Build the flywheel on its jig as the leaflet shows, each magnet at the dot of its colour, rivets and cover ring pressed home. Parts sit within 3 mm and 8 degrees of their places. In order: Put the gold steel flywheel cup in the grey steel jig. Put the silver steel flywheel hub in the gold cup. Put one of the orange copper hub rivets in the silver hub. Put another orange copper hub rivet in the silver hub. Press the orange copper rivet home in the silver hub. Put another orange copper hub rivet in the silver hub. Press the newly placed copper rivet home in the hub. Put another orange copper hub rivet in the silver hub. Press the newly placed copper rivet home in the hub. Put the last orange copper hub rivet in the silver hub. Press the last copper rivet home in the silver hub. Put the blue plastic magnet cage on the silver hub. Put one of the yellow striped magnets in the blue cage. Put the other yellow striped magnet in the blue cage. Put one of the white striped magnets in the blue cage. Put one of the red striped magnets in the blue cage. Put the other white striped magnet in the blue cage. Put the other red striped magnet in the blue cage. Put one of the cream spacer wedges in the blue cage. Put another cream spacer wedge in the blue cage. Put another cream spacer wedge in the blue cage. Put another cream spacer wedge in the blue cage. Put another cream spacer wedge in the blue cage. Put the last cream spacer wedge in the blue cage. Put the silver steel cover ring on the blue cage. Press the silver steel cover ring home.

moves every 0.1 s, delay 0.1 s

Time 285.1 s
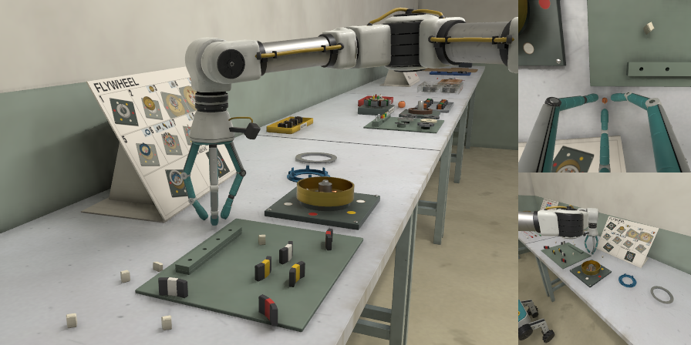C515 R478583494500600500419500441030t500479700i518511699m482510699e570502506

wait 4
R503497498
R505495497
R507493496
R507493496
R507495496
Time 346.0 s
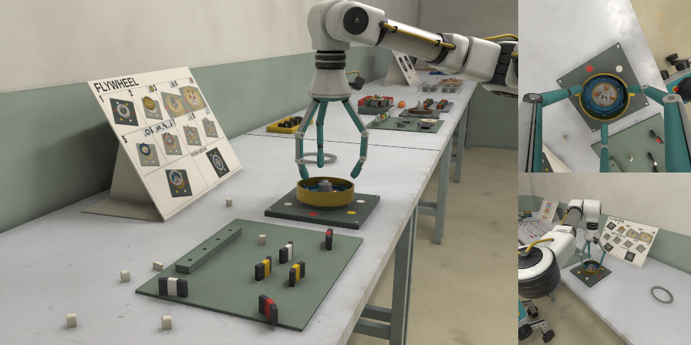C515 R534566516500600500511500401099t500444699i548528699m452527700e624515516

R489497470500490500500t500509500i493495500m507496500
R484496457500486500500t500512500i489494500m510494500
R483496454500486500500t500512500i490494500m510494500e477506500
R483495453500486500500t500512500i490494500m510494500e477500500
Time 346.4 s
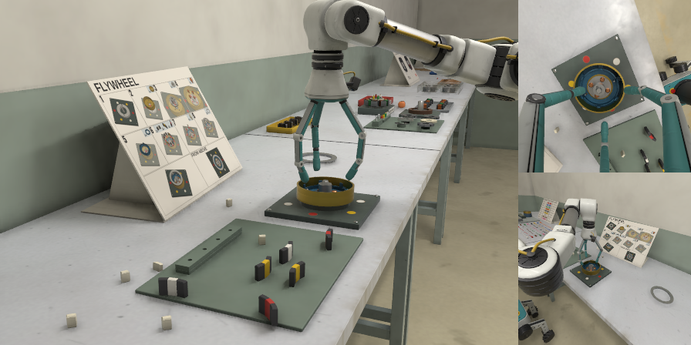C515 R532566510500600500517500402087t500450699i543525699m456525700e620517516

R484496453500486500500t500512500i490494500m511494500
R481498448500483500500t500512500i490494500m511494500e472497499
R479501443499481500500t500512500i490494500m511494500e467497498
R477503439499479500500t500511500i490494500m511494500e463492498
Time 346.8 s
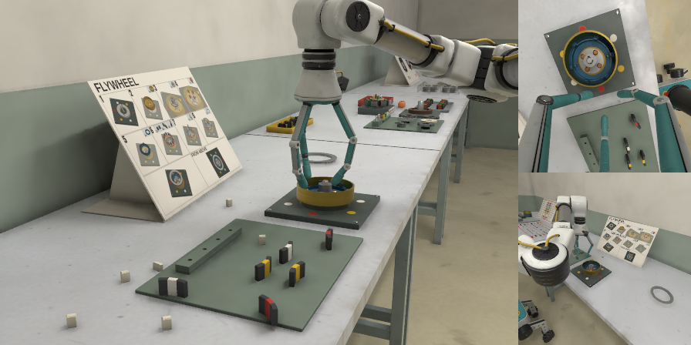C515 R525565493500600500536500407052t500469699i528516699m472516700e610517516

R476503437499478500500t500503499i496498499m504498499e459494495
R476504438500478501500t500507498i491495497m509495497e457492494
R476503439500478501500t500502500i498499500m502499500
R477504439500478501500t500503500i497498500m504498500e453498487
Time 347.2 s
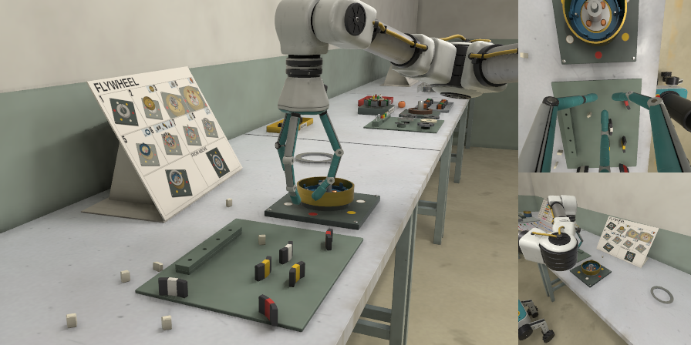C515 R518566475500600500556500417033t500477699i520512699m481511699e596515514

R476504439500478500500t500498502i502501502m498501502e452494485
R476504438500478500500t500501500i498499500m502499500
R477504440499479500500t500499501i501501501m498501501e452497479
R481507452499484500500
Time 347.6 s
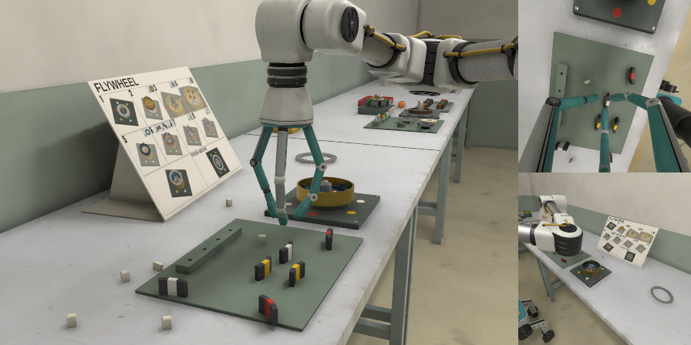C515 R509568452500600501577500436027t500480699i517510699m484510699e578513509

R486510465499490501500m498501500
R491513475500494501500
R493513479500496501500
R495509485
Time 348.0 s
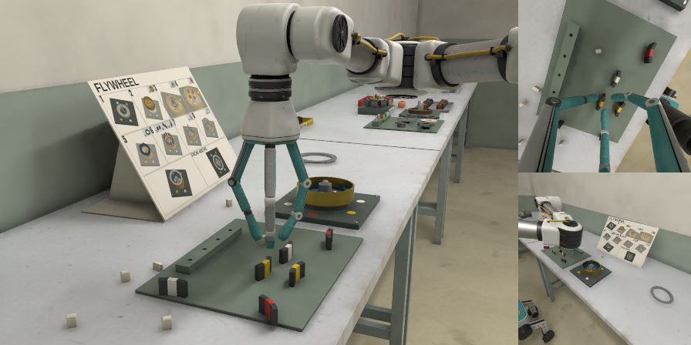C515 R504571438500600500586500449029t500479700i518510699m482510699e566515503

hold
R499500497500499500500
hold
hold
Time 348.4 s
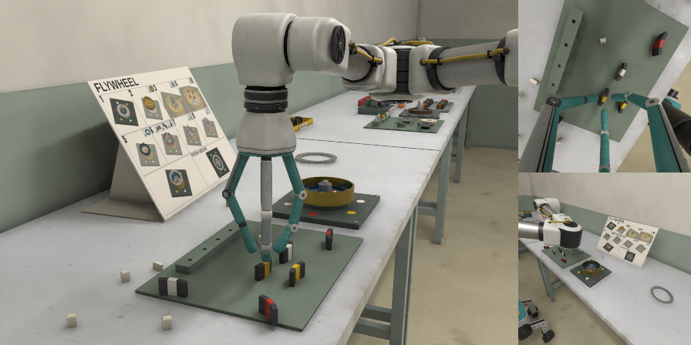C515 R502574434500600500587500451029t500479700i518510699m482510699e564516501

hold
R501499499
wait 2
R501502499
R501505498
R502508498
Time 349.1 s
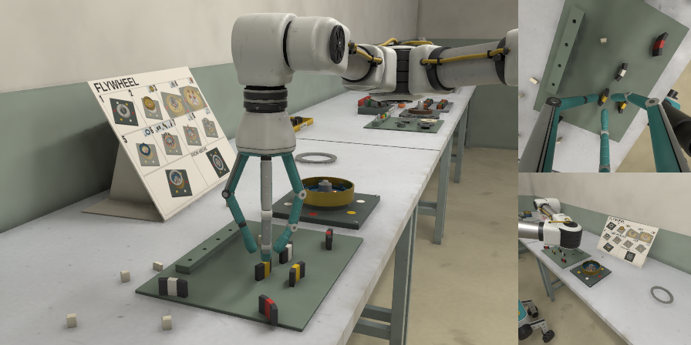C515 R502574435500600500587500452029t500479700i518510699m482510699e564516501

R502508498
R502508499
R501507499
R501505499
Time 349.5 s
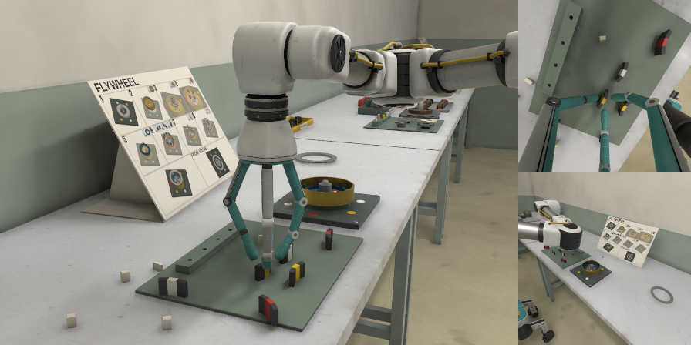C515 R503577434500600500587500452029t500479700i518510699m482510699e564518501

hold
hold
hold
hold
hold
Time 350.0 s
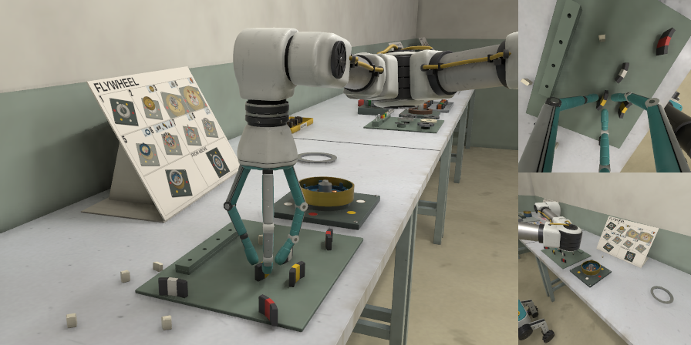C515 R503579434500600500587500452029t500479700i518510699m482510699e565519501

hold
R501500498
R501501498
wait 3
Rt500504500i498498500m502499500
Rt500509500i493496500m507496500
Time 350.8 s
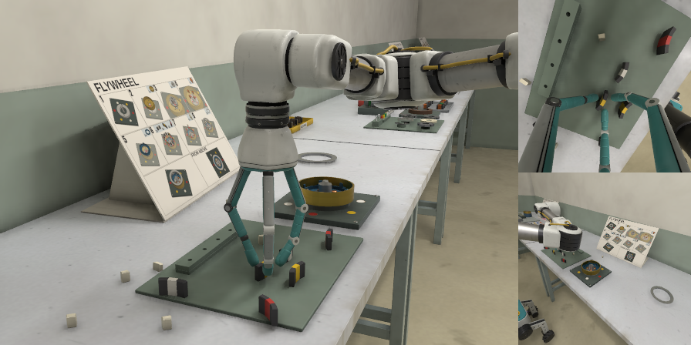C515 R503579434500600500587500452029t500479700i518510699m482510699e565519501

Rt500504500i498499500m502499500
Rt500506498i493496498m507496498
Rt500503500i498499500m501499500
Rt500505500i497498500m503498500
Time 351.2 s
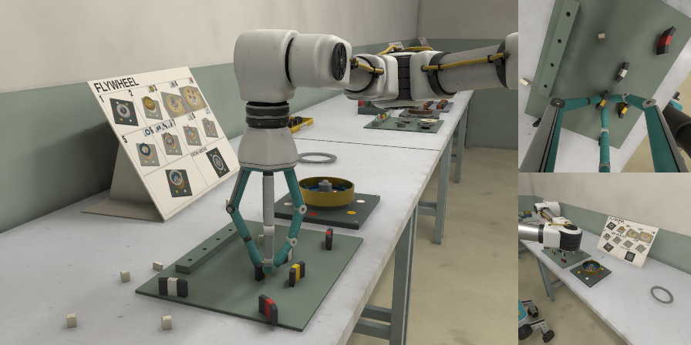C515 R503579434500600500587500452017t500486699i513508699m487508699e565519501

Rt500498501i498499501m502499501
Rt500498500i497498501m503498501
Rt500504499i497498499m502499499
Rt500509497i494497497m505497497
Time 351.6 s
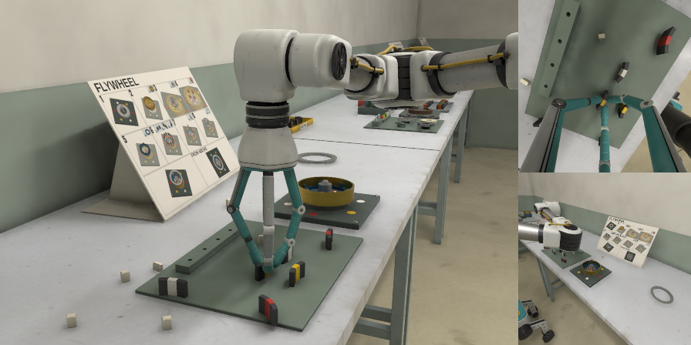C515 R503579434500600500587500452011t500487700i509506700m490506700e565519501

Rt500508498i495497497
Ri495495497m505495498
Ri496495498m505496498
Rt500506498
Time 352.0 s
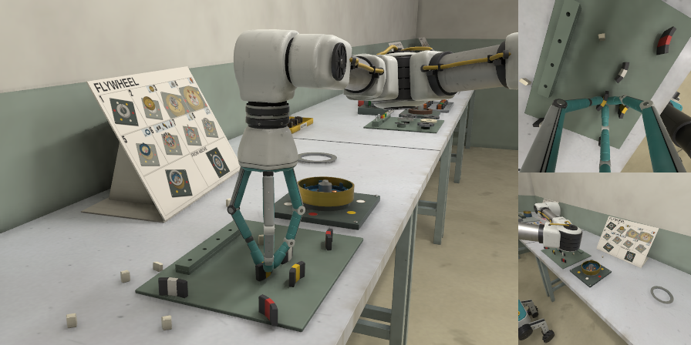C515 R503579434500600500587500452008t500490699i508506699m492506698e565519501

hold
Rt500507498m503496499
hold
hold
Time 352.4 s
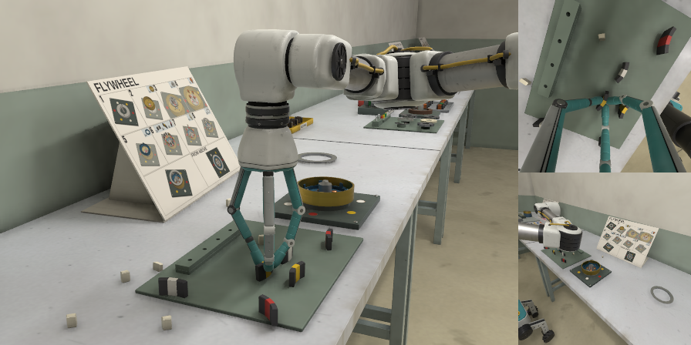C515 R503579434500600500587500452007t500490699i507506699m493506698e565519501

hold
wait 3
R500497499
R500495499
R500493499
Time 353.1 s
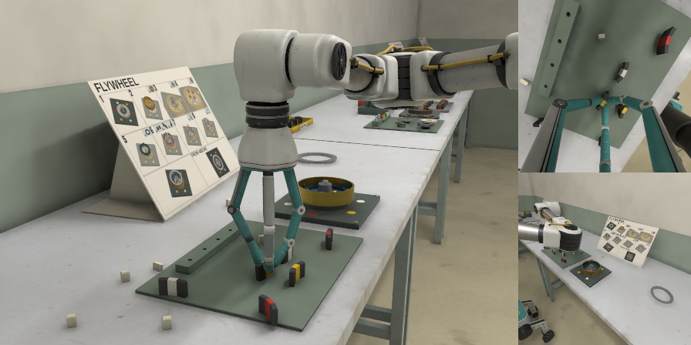C515 R503579434500600500587500452007t500490699i507506699m493506698e565519501

R501492498
R501489498
R501485498
R501482499
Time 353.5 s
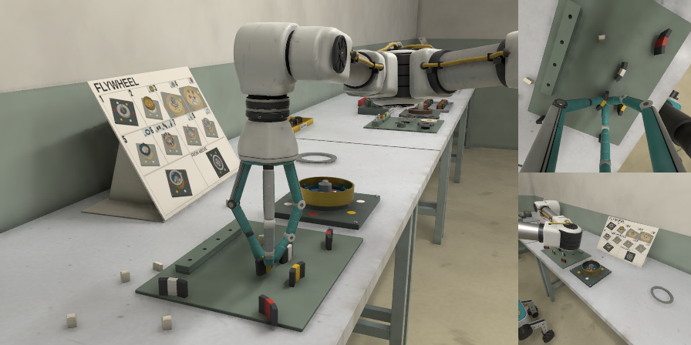C515 R503577434500600500587500452007t500490699i507506699m493506698e564518501

R501481499
hold
R500493498
Rt500508497i497495499m502496499
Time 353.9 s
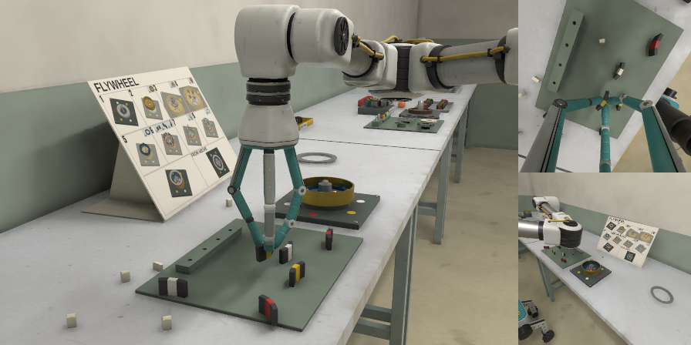C515 R503571434500600500587500452007t500490699i507506699m493506698e564515501

R500498499
hold
hold
hold
R508494512500502500500
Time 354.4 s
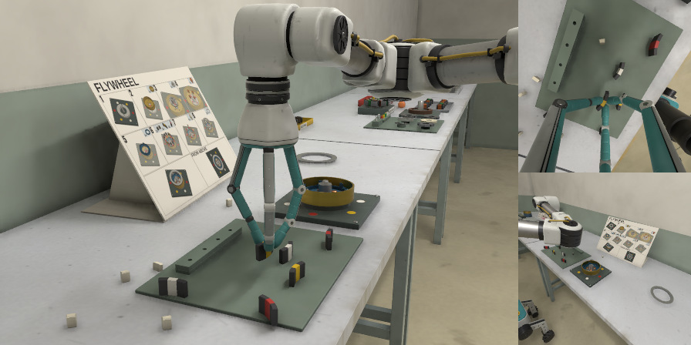C515 R503571434500600500587500452007t500490699i508506699m492506699e563515501

R515490526500505500500
R522486538500507500500
R524486541500507500500
R524486541500507500500
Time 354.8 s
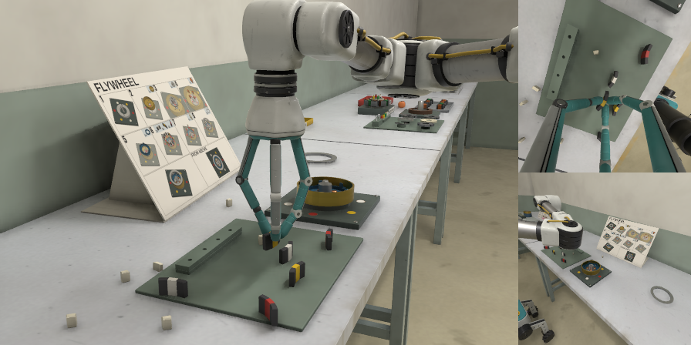C515 R507569441500600500585500448007t500490699i508506699m492506699e570514505

R523487541500507500500e545489520
R524490542500507500500
R524494544501508500500
R525497545501508500500
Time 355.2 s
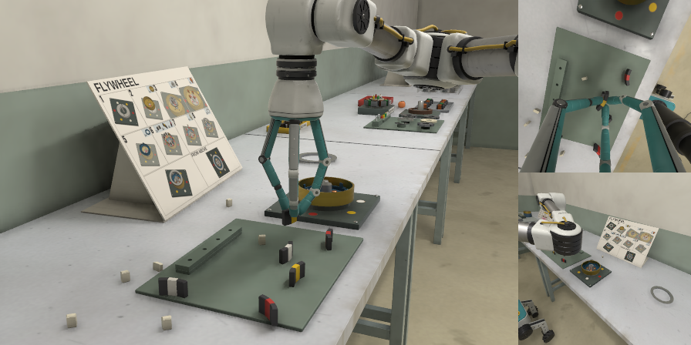C515 R514565456499600499581500441007t500490699i508506699m492506699e585510512

R526499545501508500500
R526499545500508500500
R526499544500509500500
R526499544501509500500
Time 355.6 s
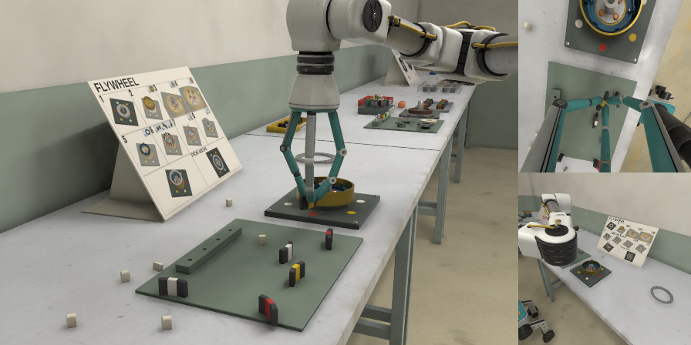C515 R523564471499600500575501434007t500490699i508506699m492506699e602509516

R527500544501508500500
R527499545501508501500
R526499545501508501500
R526498545501509501500
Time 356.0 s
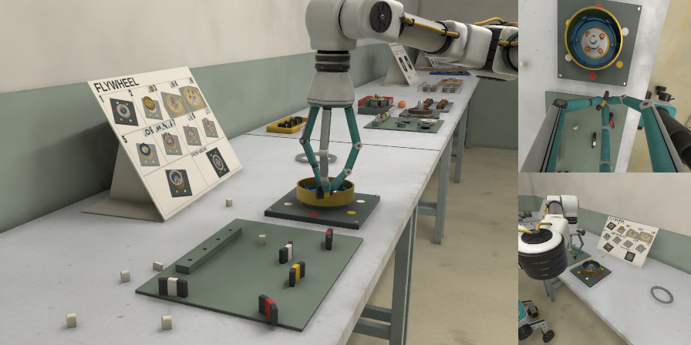C515 R532565487499600500568501427007t500491699i508506699m492506699e618507517

R525499542501508500500
R519500532501506500500
R512502520
R506504510
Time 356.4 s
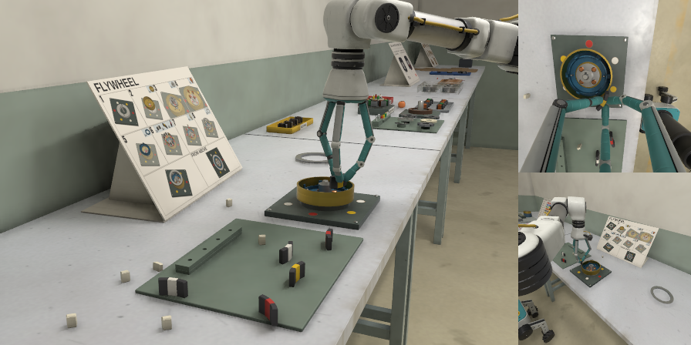C515 R540565502498600501561502420007t500491699i508506699m492506699e631505516

R504504507
R503502504
hold
hold
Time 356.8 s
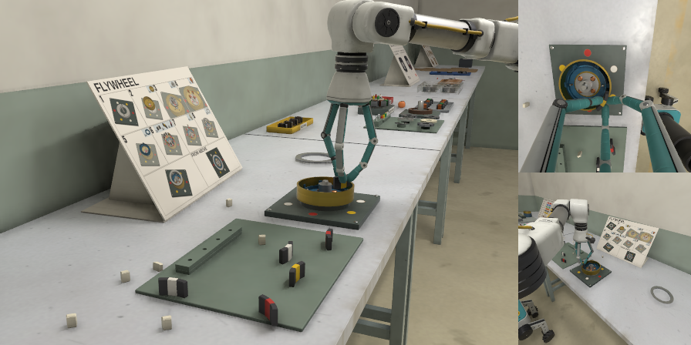C515 R541567505498600501560502420007t500491699i508506699m492506699e633505516

Ri496494498m501497500
hold
hold
hold
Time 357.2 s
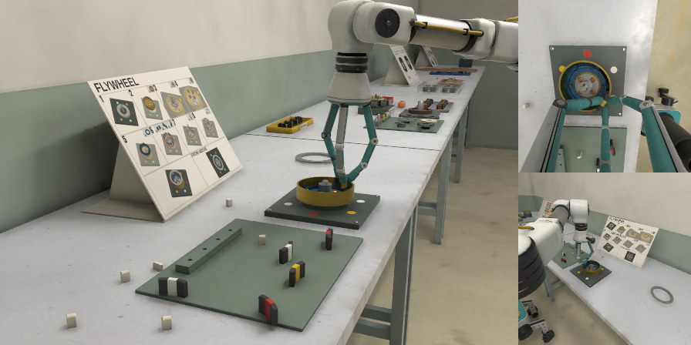C515 R541567506498600501560502420007t500491699i508506699m492506699e634505516

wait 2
R501500498
R501501498
R501502498
R501503498499500501500m502496499
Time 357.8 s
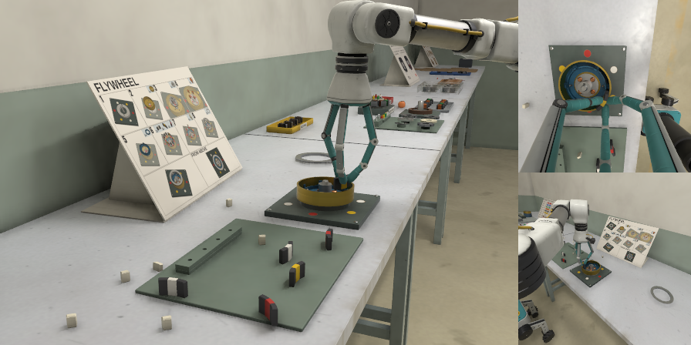C515 R541567505498600501560502420007t500491699i508506699m492506699e634505516

R500504498
R501504498
R501504499
R501503499
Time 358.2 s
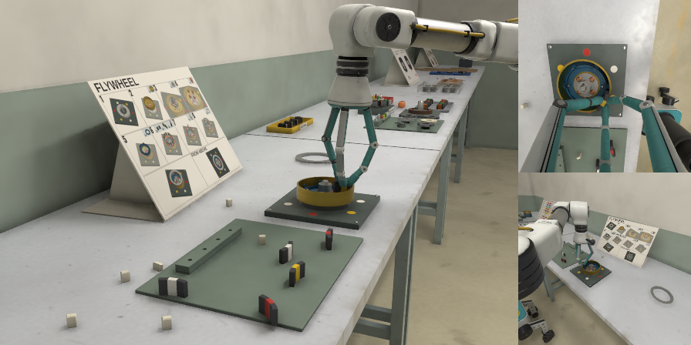C515 R541569505497600500560502420007t500491699i508506699m492506699e634505516

hold
R500500498
hold
hold
hold
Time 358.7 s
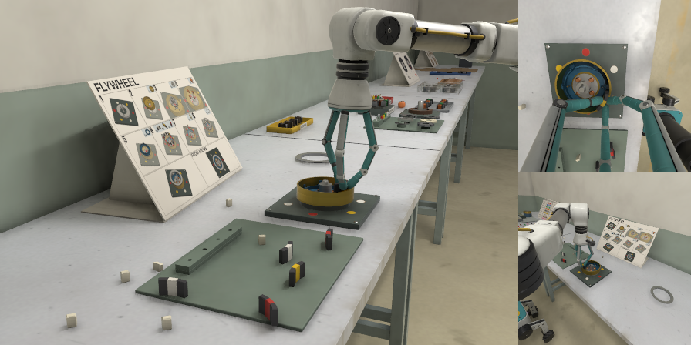C515 R542570505497600500560502420007t500491699i508506699m492506699e635505516

hold
hold
R500500499
R501501499
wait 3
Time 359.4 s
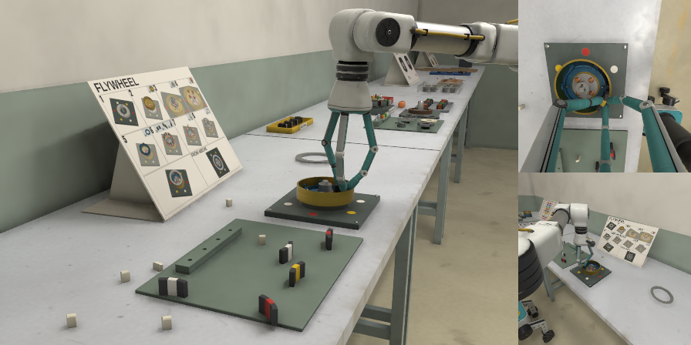C515 R542571505497600500560502420007t500491699i508506699m492506699e635505516

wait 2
Rt500504499i498497499m501498499
Rt500501500i500500501m500500501
Rt500499500i501500500m499500500
Rt500498500i502500500m498501500
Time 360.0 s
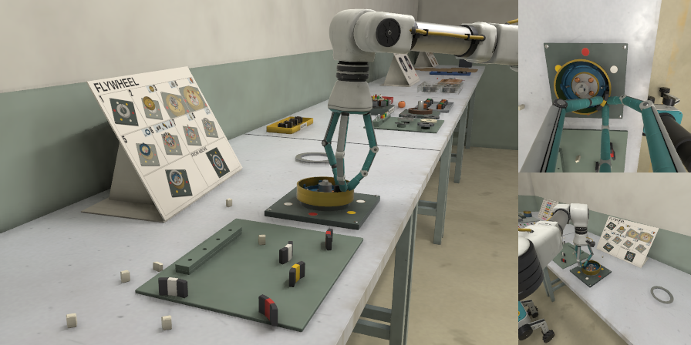C515 R542571505497600500560502420008t500490699i508507699m492507699e635505516

Rt500498499i502501499m498501499
Rt500498500i503501500m497501500
Rt500492500i507504500m493503500
R500499499i507503500m493503500
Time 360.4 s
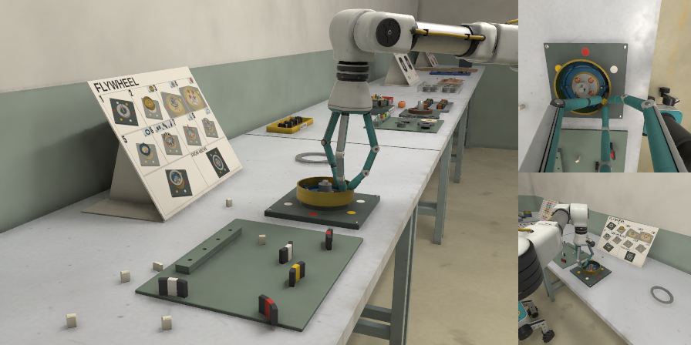C515 R542570505497600500560502420014t500487699i511508699m489508699e635505516

hold
hold
Ri501500500m499500500
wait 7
R500493499
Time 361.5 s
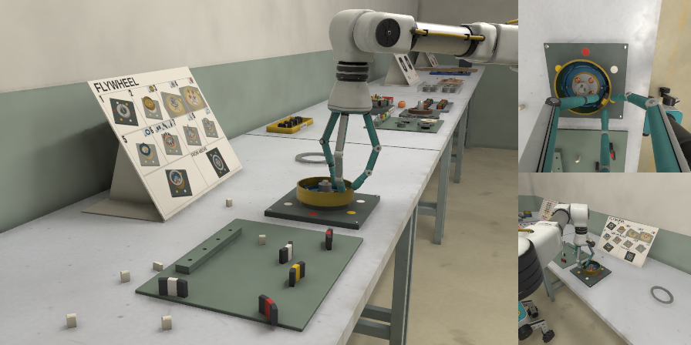C515 R542571505497600500560502420028t500480699i517510699m483511699e635505516

R500489497
R496485488500502500500
R492487477500505499500e487498502
R488491468500507499500
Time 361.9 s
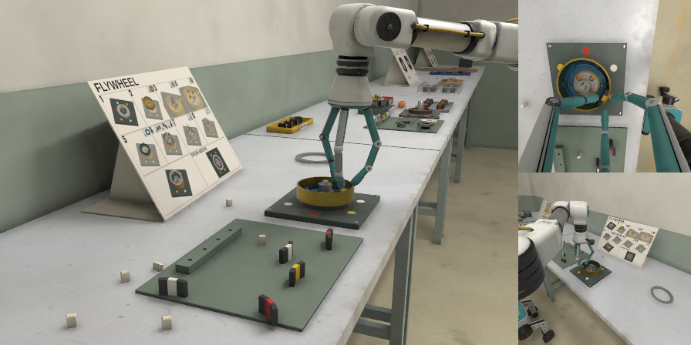C515 R541568504497600500559502419028t500480699i517510699m483511699e634505516

R486495462500509499500
R485498458500510500500
R483498456500511500500
R482497453500511500500e466505503
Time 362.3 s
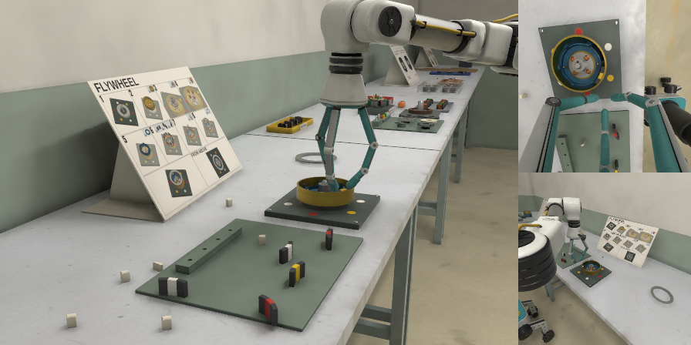C515 R536566491498600501550502414028t500480699i517510699m483511699e626506517

R482497450499511499500
R481498448499512499500
R480498447499512499500
R480498445499512500500
